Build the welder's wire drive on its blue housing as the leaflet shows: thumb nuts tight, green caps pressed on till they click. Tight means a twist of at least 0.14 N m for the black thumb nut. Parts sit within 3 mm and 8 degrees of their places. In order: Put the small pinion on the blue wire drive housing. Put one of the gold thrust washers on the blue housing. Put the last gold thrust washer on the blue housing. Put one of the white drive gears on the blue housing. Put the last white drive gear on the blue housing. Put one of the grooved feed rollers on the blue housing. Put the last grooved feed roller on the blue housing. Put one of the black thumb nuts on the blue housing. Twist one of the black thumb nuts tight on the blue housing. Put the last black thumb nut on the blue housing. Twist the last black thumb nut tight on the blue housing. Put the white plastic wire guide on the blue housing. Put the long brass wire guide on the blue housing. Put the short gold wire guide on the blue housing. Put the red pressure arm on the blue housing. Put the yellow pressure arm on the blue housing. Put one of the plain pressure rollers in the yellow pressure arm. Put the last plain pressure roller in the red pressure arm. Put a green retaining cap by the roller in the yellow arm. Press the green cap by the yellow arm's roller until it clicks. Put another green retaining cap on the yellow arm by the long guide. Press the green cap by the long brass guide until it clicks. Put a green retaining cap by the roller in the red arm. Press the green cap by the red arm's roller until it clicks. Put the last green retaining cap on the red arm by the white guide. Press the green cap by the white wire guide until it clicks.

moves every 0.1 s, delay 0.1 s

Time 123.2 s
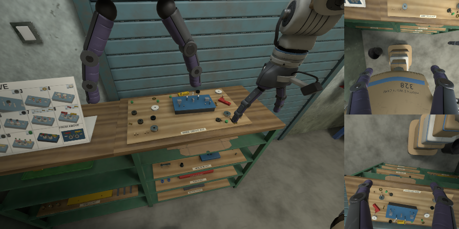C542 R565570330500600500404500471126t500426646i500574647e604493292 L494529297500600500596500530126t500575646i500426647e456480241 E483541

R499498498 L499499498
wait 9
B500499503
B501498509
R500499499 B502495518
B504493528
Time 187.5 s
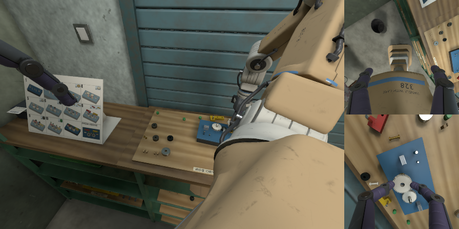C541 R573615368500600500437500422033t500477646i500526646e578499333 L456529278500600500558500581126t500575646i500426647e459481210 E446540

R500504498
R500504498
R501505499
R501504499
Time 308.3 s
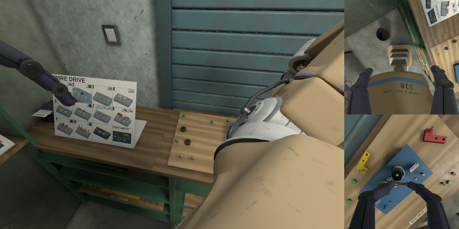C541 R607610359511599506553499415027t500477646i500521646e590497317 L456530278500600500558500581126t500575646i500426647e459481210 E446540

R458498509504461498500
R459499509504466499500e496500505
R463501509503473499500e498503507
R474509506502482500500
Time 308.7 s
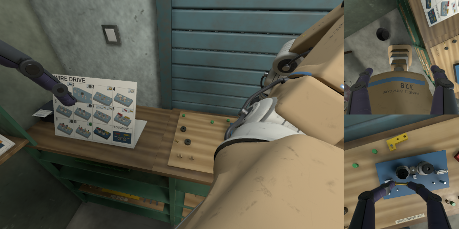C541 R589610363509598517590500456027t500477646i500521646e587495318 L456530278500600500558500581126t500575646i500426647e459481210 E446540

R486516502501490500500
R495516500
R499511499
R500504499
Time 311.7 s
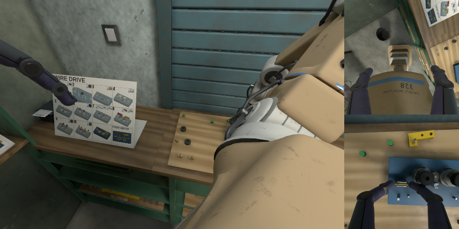C541 R581620365506598520596500473033t500474646i500524646e589502326 L456529278500600500558500581126t500575646i500426647e459481210 E446540

R500493499
R500483498
R498476498t500502500i500499500
R492476498499501500500t500505499i500494499
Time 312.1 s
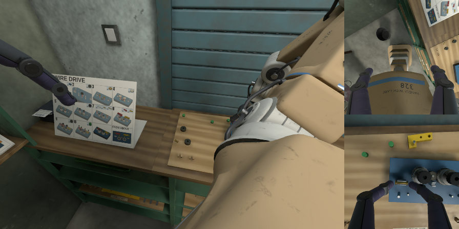C541 R581616365506598521596500473033t500474646i500524646e588500324 L456529278500600500558500581126t500575646i500426647e459481210 E446540

R482483497498502501500t500501500i500499500
R466494496498504501500t500504499i500494499
R452504496497506501500t500501500i500501500
R443508495496508502500
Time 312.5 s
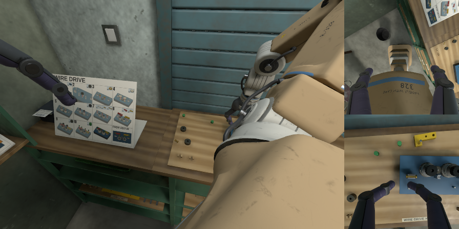C541 R571611365506598518595500469025t500478646i500520646e584495323 L456529278500600500558500581126t500575646i500426647e459481211 E446540

R438509494495510503500i500502501
R437509493495511503500
R437509494495512503500e468519537
R438508494495512503500e464518533
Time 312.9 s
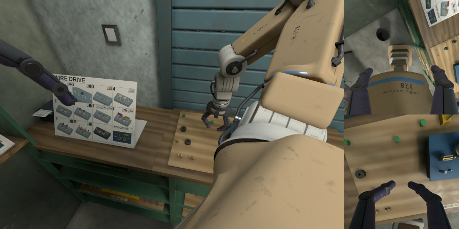C541 R546615362505599510590500456026t500478646i500521647e574501338 L456529278500600500558500581126t500575646i500426647e459481210 E446540

R437508494495511504500e460517529
R440507495496509504500e459514523
R448506495497507504500e460510515
R457506495497506503500
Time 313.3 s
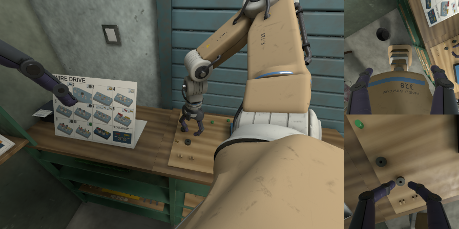C541 R521620360503600503582499443026t500478646i500521647e557507350 L456530278500600500558500581126t500575646i500426647e460480210 E446540

R467505496498504503500
R478503497
R488502498500501502500
R495501498
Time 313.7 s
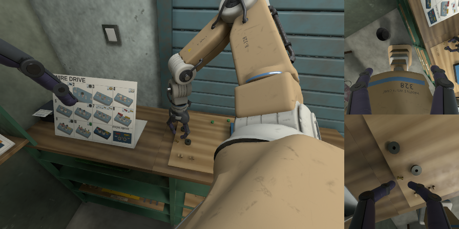C541 R509622359500600500579500439026t500478646i500521647e545509352 L456529278500600500558500581126t500575646i500426647e460480210 E446540

hold
hold
hold
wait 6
R501508499500502500500
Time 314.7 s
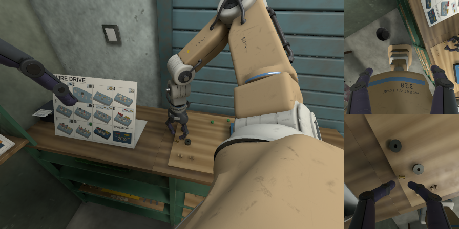C541 R508623359500600500579500439026t500478646i500521647e544510353 L456529278500600500558500581126t500575646i500426647e460480210 E446540

R501517500500503500500
R501520500
R500515499
R500510498
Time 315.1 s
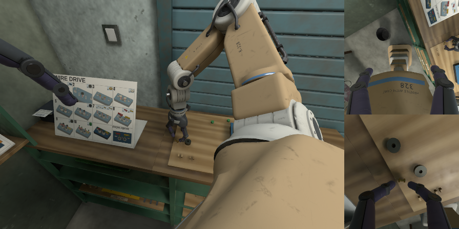C541 R508629359500600500577500436026t500478646i500521647e542514355 L456529278500600500558500581126t500575646i500426647e460480210 E446540

R500506498500500500500t500504500i500494500
hold
R500500499t500504500i500494500
Rt500504500i500494499
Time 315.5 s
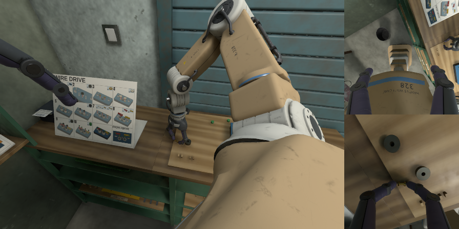C541 R508632359500600500577500436021t500481646i500518647e540516356 L456529278500600500558500581126t500575646i500426647e460480210 E446540

Rt500504501i500494500
Rt500504500
Rt500502499i500495498
Rt500505497i500490495
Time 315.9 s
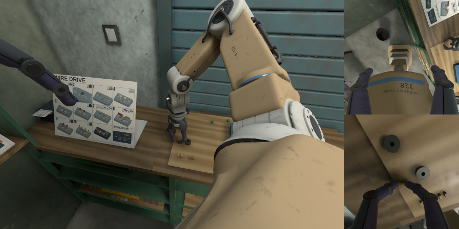C541 R508632359500600500577500436015t500484647i500516648e540516356 L456529278500600500558500581126t500575646i500426647e460481210 E446540

R500500499t500508496i500486493
Ri500487495
hold
R501498498
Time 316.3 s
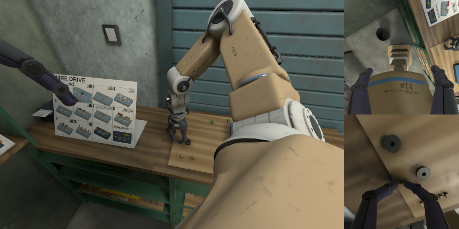C541 R508632359500600500577500436013t500484646i500514646e540516356 L456530278500600500558500581126t500575646i500426647e460481210 E446540

R501496498
R501494499
R500490499
R501487498
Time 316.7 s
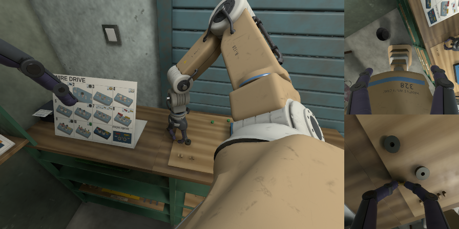C541 R508631359500600500577500436013t500484646i500514646e541516356 L456529278500600500558500581126t500575646i500426647e460480210 E446540

R505484498
R513481498501499499500
R530483499503497498500
R546485499505496496500
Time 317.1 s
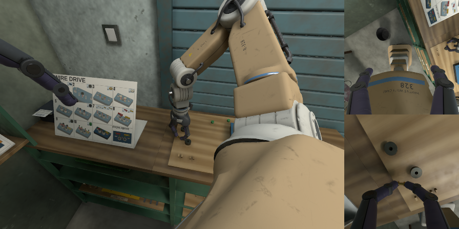C541 R512625359500600501578500437013t500484646i500514646e545512354 L456529278500600500558500581126t500575646i500426647e460480210 E446540

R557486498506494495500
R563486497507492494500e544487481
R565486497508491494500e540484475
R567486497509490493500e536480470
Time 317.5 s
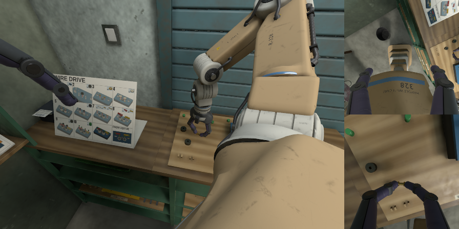C541 R536620359506599510584501445013t500484646i500514646e563507348 L456529278500600500558500581126t500575646i500426647e459480210 E446540

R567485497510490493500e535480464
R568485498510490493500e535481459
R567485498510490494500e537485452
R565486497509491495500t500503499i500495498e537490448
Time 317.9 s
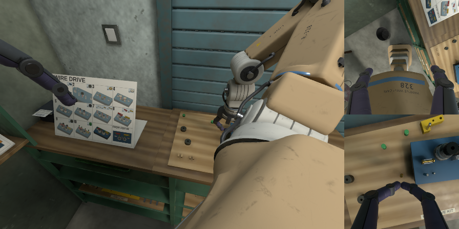C541 R563614360511596525591501458000t500491643i500505643e579499333 L456529278500600500558500581126t500575646i500426647e459481210 E446540

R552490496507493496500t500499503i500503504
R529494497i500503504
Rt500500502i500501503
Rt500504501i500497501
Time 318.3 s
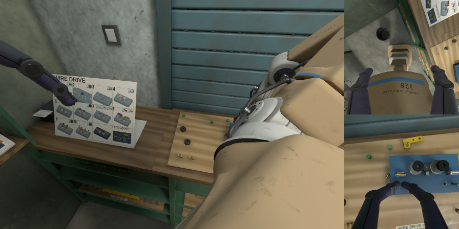C541 R580611360512593534594500465001t500490646i500507646e590497316 L456530278500600500558500581126t500575646i500426647e458481211 E446540

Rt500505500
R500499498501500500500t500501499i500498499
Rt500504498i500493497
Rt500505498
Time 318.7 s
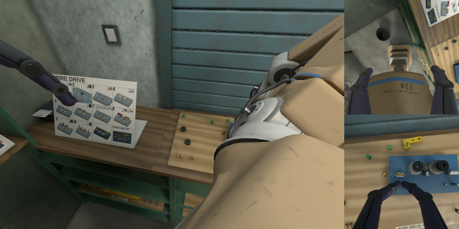C541 R580611359513593534594500465000t500492646i500506647e590497315 L456530278500600500558500581126t500575646i500426647e459481210 E446540

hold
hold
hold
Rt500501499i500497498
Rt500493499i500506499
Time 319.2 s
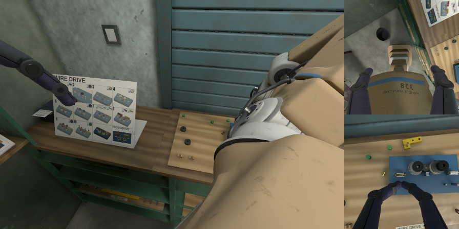C541 R580611359513593534594500465000t500493646i500505647e591497315 L456530278500600500558500581126t500575646i500426647e459481211 E446540

Rt500486500i500515500
Rt500486500i500516500
Rt500492500
Rt500497500i500505500
